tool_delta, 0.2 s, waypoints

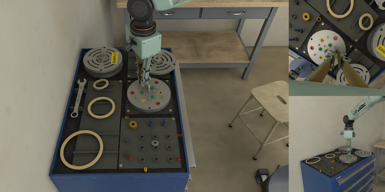R -3 709 731, 0 100 0, -51 0 86, 8. Camera 763, 0 74 67, 100 0 0

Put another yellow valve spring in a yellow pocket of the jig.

R500500505500500500492
